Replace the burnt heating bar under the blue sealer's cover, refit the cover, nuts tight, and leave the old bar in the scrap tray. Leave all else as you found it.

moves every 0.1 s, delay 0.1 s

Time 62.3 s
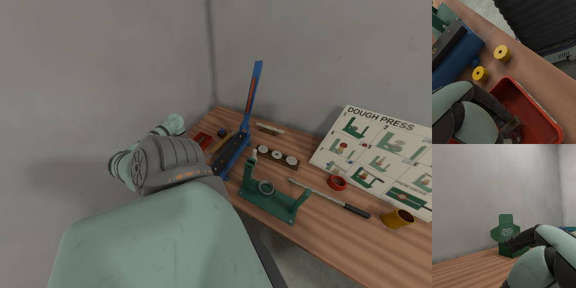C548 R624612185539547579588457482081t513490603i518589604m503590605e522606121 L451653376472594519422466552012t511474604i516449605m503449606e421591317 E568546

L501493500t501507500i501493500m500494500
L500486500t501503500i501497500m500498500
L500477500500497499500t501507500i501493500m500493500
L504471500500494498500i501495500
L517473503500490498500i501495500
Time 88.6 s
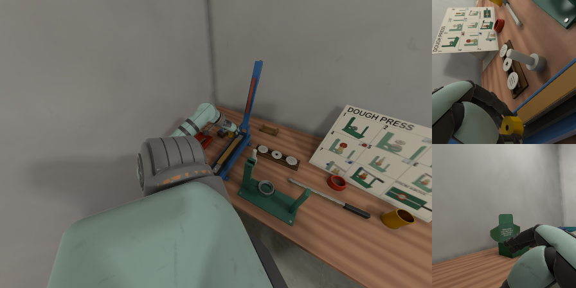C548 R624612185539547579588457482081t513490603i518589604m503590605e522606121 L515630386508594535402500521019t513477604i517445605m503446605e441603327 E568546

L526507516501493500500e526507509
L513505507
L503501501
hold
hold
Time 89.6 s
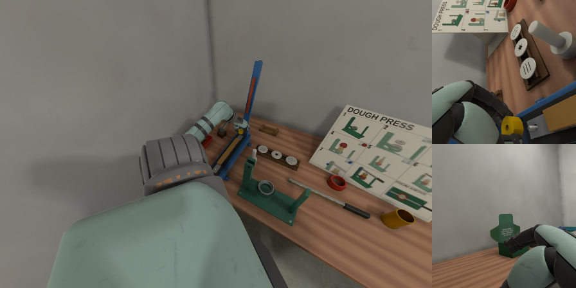C548 R624612185539547579589457482081t513490603i518589604m503590605e521606121 L526634393504594535401500511019t513477604i517445605m503446605e452606332 E568546

L499509499
L500505499
hold
hold
hold
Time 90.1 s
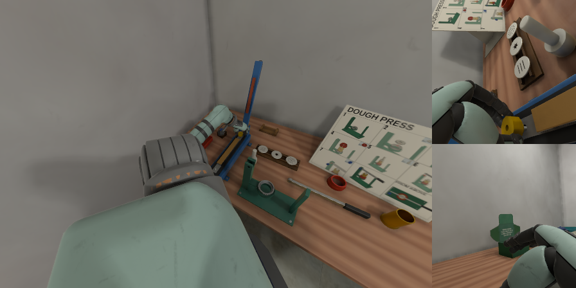C548 R624612185539547579589457482081t513490603i518589604m503590605e522606121 L526638393505594533401501511019t513477604i517445605m503446605e453607331 E568546

hold
hold
L499498499
hold
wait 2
L500501500
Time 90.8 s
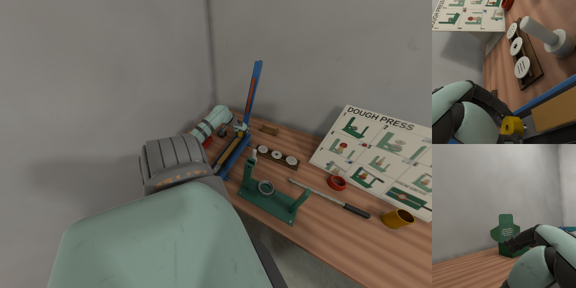C548 R624612185539547579589457482081t513490603i518589604m503590605e521606121 L526638393505594533401501511019t513477604i517445605m503446605e453607331 E568546

L500503500499502500500
L499502499499513500500
L498500500500526500500e504490513
L498500500500531500500
L498499500500532500500
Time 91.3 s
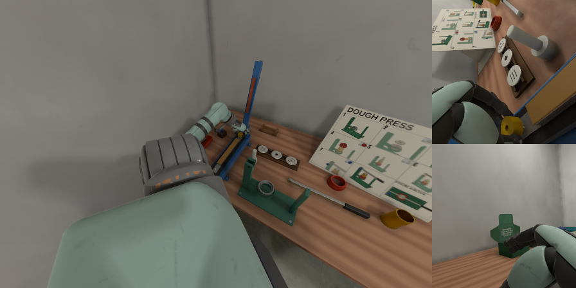C548 R624612185539547579588457482081t513490603i518589604m503590605e522606121 L526639393515594530409501542019t512478604i517445605m503446605e455604336 E568546

L498499501500532500500
L498499501500529500500t501486496i500509497m501505498
L499499500500518500500t500495499i500503499m500502499
Lt500501500i500499500m500499500
Lt500501500m500499500
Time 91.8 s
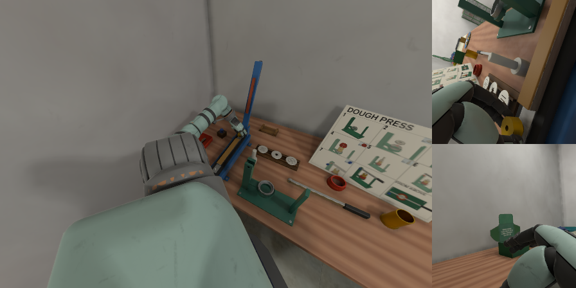C548 R624612185539547579589457482081t513490603i518589604m503590605e521605121 L526639393526594521434502575021t512479604i518445605m503446605e460598343 E568546

hold
Lt500501500i500499500m500499500
L501499500500498501500t500503500i500497500m500497500
L505498503502489500500i500496500m500496500
L509497507503481498500i500498500
L501497512502486499500t501500500m500497500
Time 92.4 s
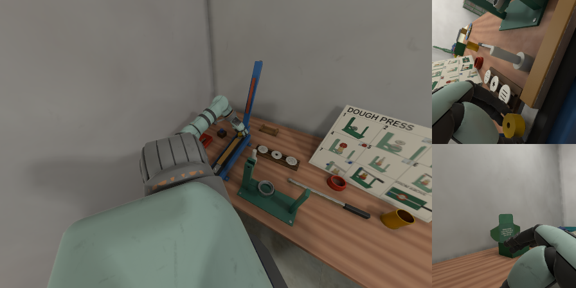C548 R624612185539547579589457482081t513490603i518589604m503590605e521605121 L527639394523594526426500567028t512482604i518441605m503442606e460599343 E568546

L490497513m500499500
L479498493e484504490
L475499471t500499500
L490499466i501510499
L511499475m502508498
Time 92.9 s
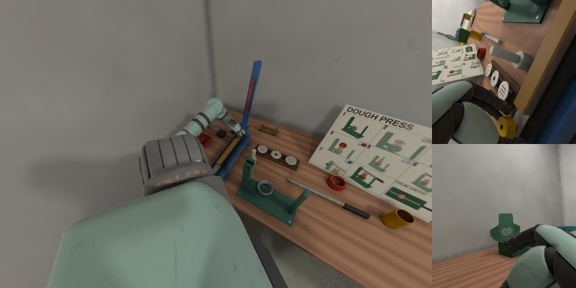C548 R624612184539547579589457482081t513490603i518589604m503590605e520605121 L520639390521593529420499560032t513482604i517438606m502435607e452601337 E568546

L527499503i500501500
L529500529
L508499534
L487500524t492491499
L473499495t498496500
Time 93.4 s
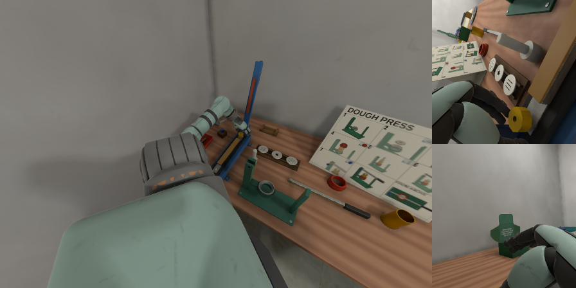C548 R624612185539547579589457482081t513490603i518589604m503590605e521605121 L528639397521594528421500561030t513483605i517441605m504441605e461600342 E568546

L471498469
L488498464e477511478
L511498475i501506499
L527499504i500502500
L529501529
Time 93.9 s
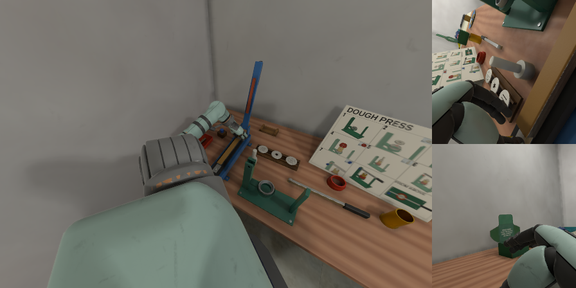C548 R624612185539547579588457482081t513490603i518589604m503590605e522606122 L526638387522593529420500561027t512481605i518441605m504440605e453603336 E568546

L509500534i500499500
L488501524
L473499496t497496499
L471498470t499499500
L488498464i501509499e476511478
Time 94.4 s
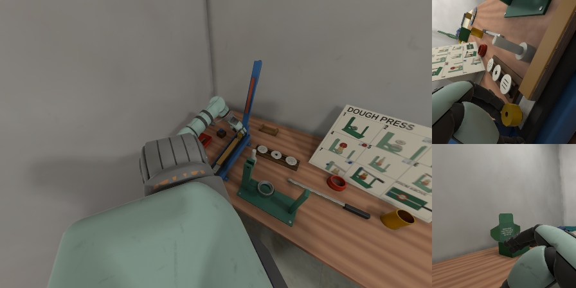C548 R624612184539547579589457482081t513490603i518589604m503590605e520605120 L522639394522593528420500560034t512481605i517432606m503436606e456600340 E568546

L511498474
L527499503t501500500i500502500
L529500529
L509500534i500499500
L487501524t492491499
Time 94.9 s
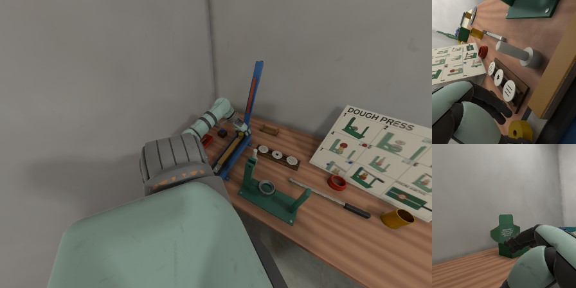C548 R624612185539547579588457482081t513490603i518589604m503590605e522606121 L530639396521594528420500561031t515485605i518441605m504441605e462600342 E568546

L472499496
L471497470t499499500
L489497464i501508499e477511477
L511498474i501507499
L527500503i500502500
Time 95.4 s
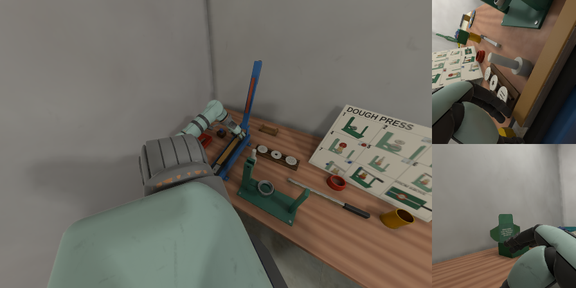C548 R624612185539547579588457482081t513490603i518589604m503590605e521606121 L522639388521593529420500560029t512481605i517440605m504439605e451602336 E568546

L529501529
L508499534
L487501525t492491499
L473500496t497495499
L472498470t499498499
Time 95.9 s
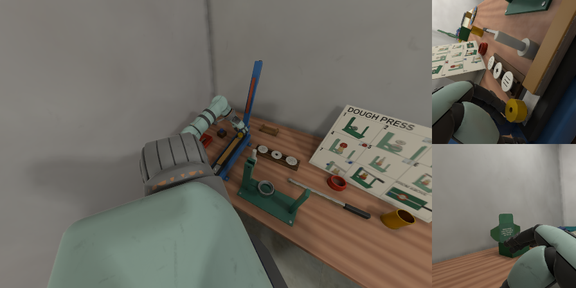C548 R624612184539547579589457482081t513490603i518589604m503590605e520605120 L524639396522593528420500561032t513481605i516433606m504441605e456600340 E568546

L488497464
L509498473t500501500i501507499e497510488
L521500496i500501500
L521500516
L507501519i500499500
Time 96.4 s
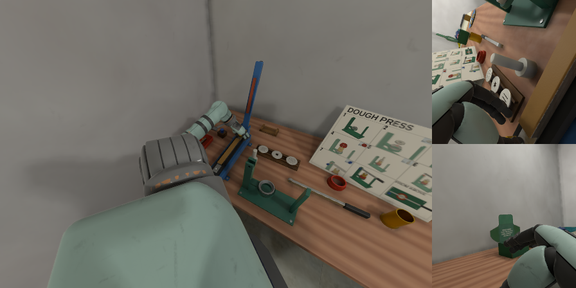C548 R624612185539547579588457482081t513490603i518589604m503590605e522606122 L527639389521593529420500561029t515482604i518441605m504441605e455603337 E568546

L495501513t495496500
L493501506t494494500
hold
Lt500499500
hold
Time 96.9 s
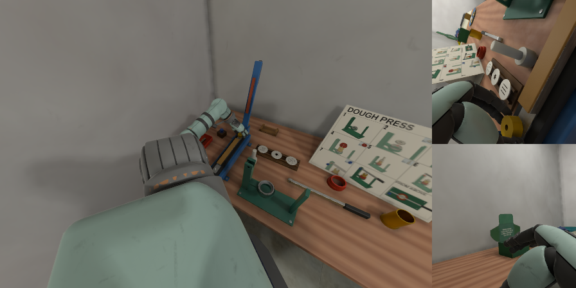C548 R624612185539547579589457482081t513490603i518589604m503590605e521605121 L526640393521593528421500561027t511480605i518440605m504441605e457602339 E568546

hold
hold
L505497504
L509496508
L502497513
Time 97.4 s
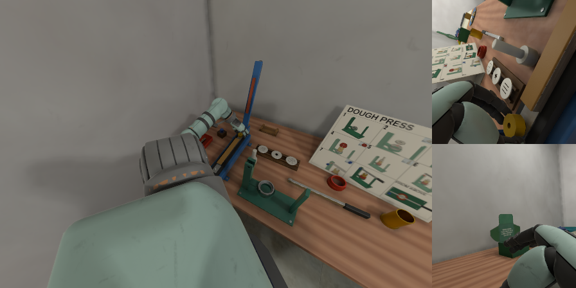C548 R624612185539547579588457482081t513490603i518589604m503590605e522606121 L527639394522593528421500561028t513481605i518440605m504441605e458601340 E568546

L490498513
L479498493
L475499471
L490499466i501509499
L511499475i500506500
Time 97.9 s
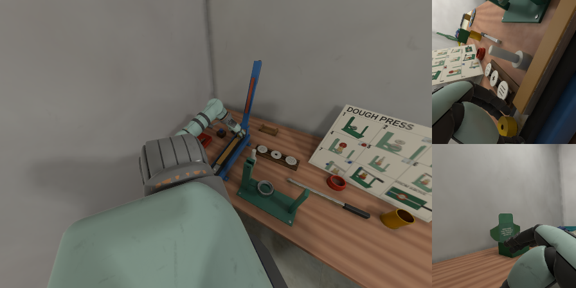C548 R624612184539547579589457482081t513490603i518589604m503590605e520605121 L520639390521593529420499560031t513481605i518438605m503436606e452601337 E568546

L527500503i500502500e523504508
L529500529e538496521
L508499534i500499500e525491518
L487501524
L473500496t497496499
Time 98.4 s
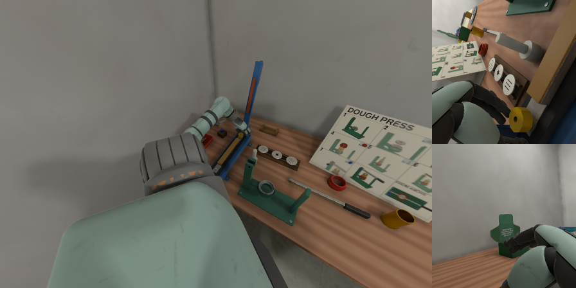C548 R624612185539547579589457482081t513490603i518589604m503590605e521606121 L528639397521594528420500561030t514483605i518441605m504441605e462601341 E568546

L472497470
L489497464i501508499
L510498474i501507499m501507498
L526499503i500502500
L529500529
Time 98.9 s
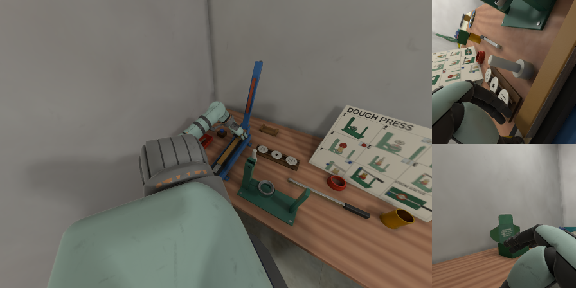C548 R624612185539547579588457482081t513490603i518589604m503590605e522605122 L526639387522593529420500561027t512480604i518441605m504440605e453603336 E568546

L509499534500499500500i500499500
L489501528501496499500t488498501
L482503508500485500500t488497500e484507487
L484500487500473500500t497499500e472517471
L496499482501467500500e480519470
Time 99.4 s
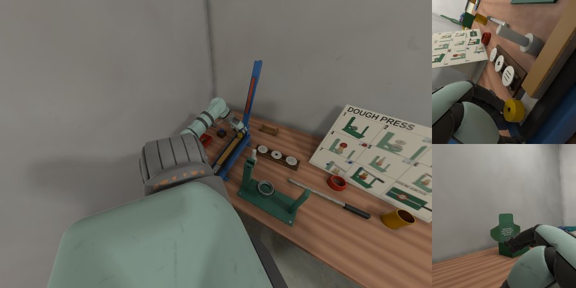C548 R624612184539547579589457482081t513490603i518589604m503590605e521605120 L524640397516594531411500546030t513481604i517436606m504441605e457601338 E568546

L507499485501468500500t500498500i501501499m500502500e494517477
L508498491501481499500t500496500m500504500
Lt500496500i500498500m500499500
L501499500500499500500t500496500
Li500502500m500501500
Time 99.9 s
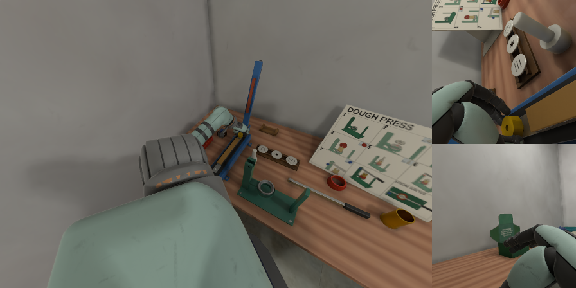C548 R624612185539547579588457482081t513490603i518589604m503590605e522606121 L526640393504593536401500511027t512479605i517436605m504442605e453608330 E568546

Lt501490497i500507499m500504499
Lt502484495i500512498m500507498
Lt502482494i500511498m500506498
Lm500507498
L501499499500502500500
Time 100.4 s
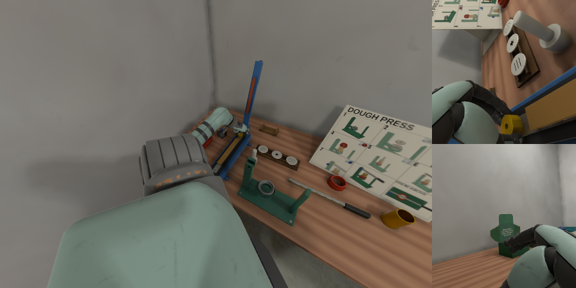C548 R624612185539547579588457482081t513490603i518589604m503590605e522606121 L526640393504593536401500511021t513476604i518442604m503444605e453608330 E568546

L500499499500512500500
L500499500500523500500t501483494
L500499500500528500500
L500499500500527500500e509489516
L501498499500517500500t497484495
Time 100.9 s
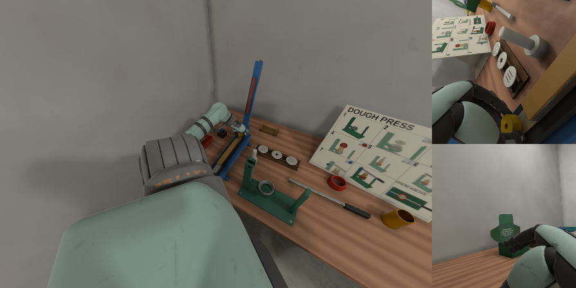C548 R624612185539547579588457482081t513490603i518589604m503590605e522605121 L526640393517593532412500547019t517475603i517442605m503445605e455603336 E568546

L501499498499507500500
L501499498t495484495i500508498
hold
L500498499500500500500
Lt494484495
hold
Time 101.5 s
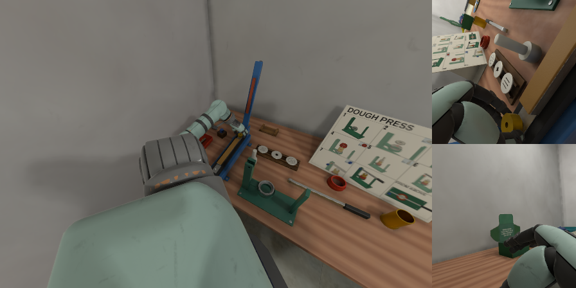C548 R624612185539547579588457482081t513490603i518589604m503590605e522606121 L526640393518594531414500551019t516475604i517441605m503445605e455602337 E568546

hold
L500498499500500500500
Lt494485495i500509498
hold
hold
L500498499500500500500t493486496m501506498
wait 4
L501499498501501500500t497492498i500505499m501503499
L501499497501502499500t500499500i500501500m500501500
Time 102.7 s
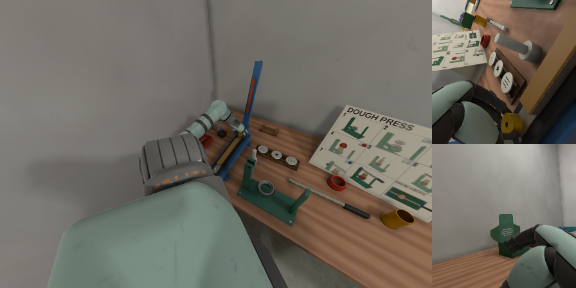C548 R624612185539547579589457482081t513490603i518589604m503590605e522605121 L525640394518594530414500550019t513475604i517441605m503445605e455602337 E568546

Lt500501500i500499500m500499500
L501499498t500501500i500498500m500498500
Lt500501500i500497500m500497500
L500496499t500498499i500499500m500500499
L499484498500501501500t500503499i500495500m500495500
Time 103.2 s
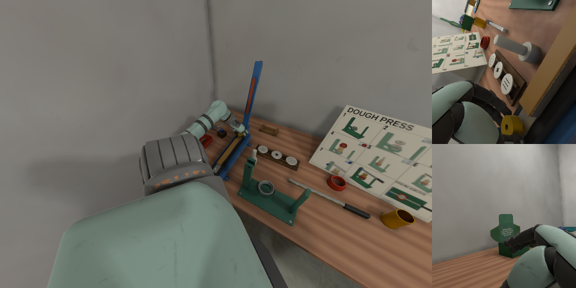C548 R624612185539547579588457482081t513490603i518589604m503590605e522606121 L526640393519593531414500552025t513479605i517439605m503443605e455602337 E568546

L495473496t500507499i500495500m500493500
L480476485499501500500i500496500
L465486474498501500500t500505500i500500501
L458493470i500501500m501499500e461498474
L457496469499501501500e463498469
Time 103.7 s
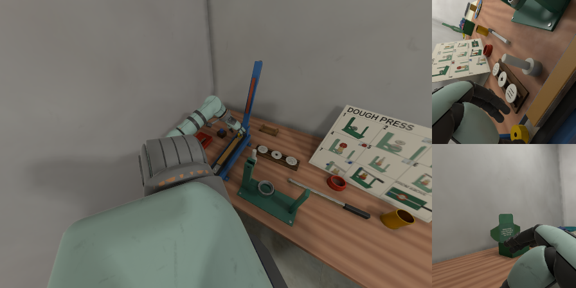C548 R624612185539547579589457482081t513490603i518589604m503590605e521605121 L517631387518594530415500553037t513485604i517435605m503436605e444598335 E568546

L458497469t500500501e465496468
L458498469498501501500e466494466
L458500469
L458501469498501501500
L458503469498502501500
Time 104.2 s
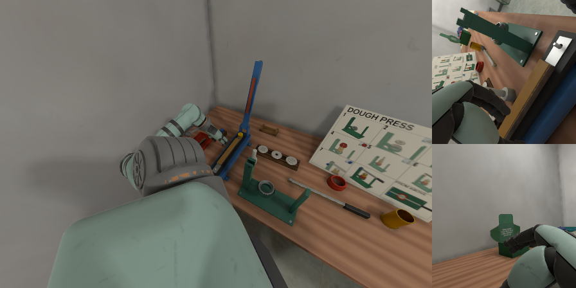C548 R624612185539547579589457482081t513490603i518589604m503590605e522605121 L492630369517594528416499554037t513485605i517436605m504436605e422595312 E568546

L458506469
L459511470498501501500e485496458
L461516472498501501500e491499460
L467519476498501501500e495500466
L474519481
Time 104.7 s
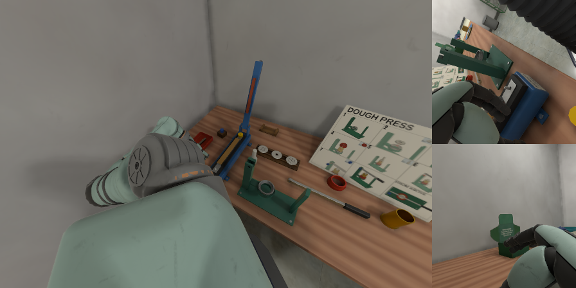C548 R624612185539547579588457482081t513490603i518589604m503590605e522606121 L470636353517595526417500556037t513485605i517436605m504436605e414593291 E568546

L485512489
hold
hold
hold
hold
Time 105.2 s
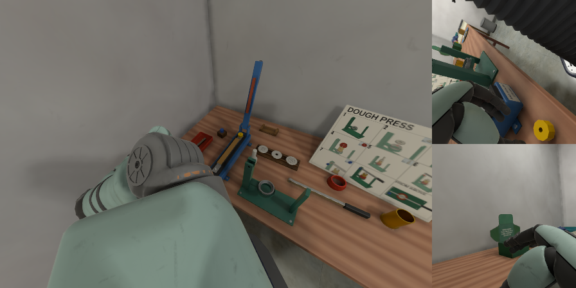C548 R624612185539547579588457482081t513490603i518589604m503590605e522606121 L464641349517595525417500556037t513485605i517436605m504436605e414593287 E568546

hold
L501499501
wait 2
L501499500
hold
L501501500
L500512500
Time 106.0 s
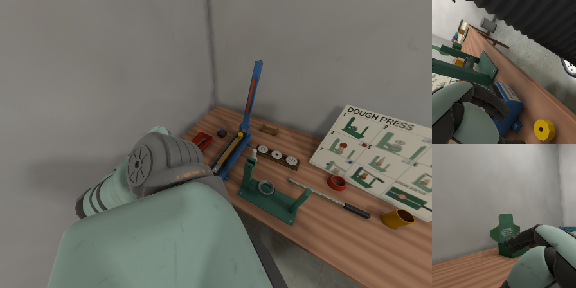C548 R624612185539547579588457482081t513490603i518589604m503590605e522606121 L464641349516596524417500556037t513485605i517436605m504436605e414593287 E568546

L499523500
L498524500
L499520500
L500517500
L501514500t500496500i500502500m500503500
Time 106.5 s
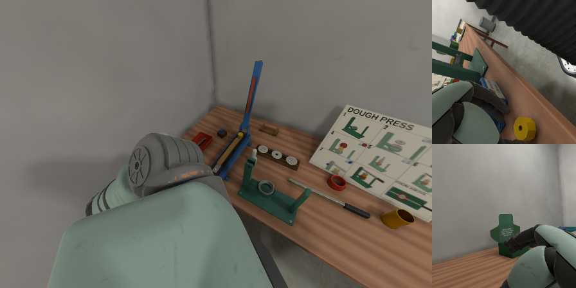C548 R624612185539547579588457482081t513490603i518589604m503590605e522606121 L464652349517596524417500556037t513485605i517436605m504436605e419599286 E568546

L500508500t500494500i500504500m500505500
hold
Lt500495499i500504500m500505500
Lt500495499i500504500m500505500
Lt500495500m500505500
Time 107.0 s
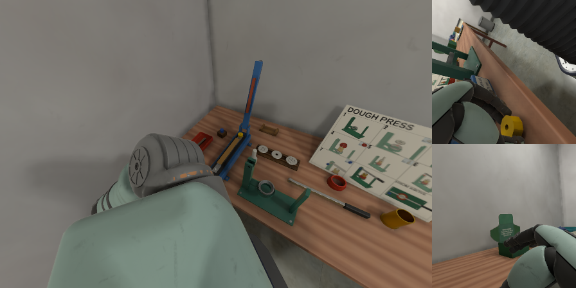C548 R624612185539547579588457482081t513490603i518589604m503590605e522606121 L464655349517596524417500556027t513480605i517440605m504441605e420600286 E568546

Lt500501500i500504500m500505500
Lt500497499i500501499m500501499
Lt501489497i500505499m500502499
Lt501481494i500508498m500504498
Lt501482495i500510498m500505498
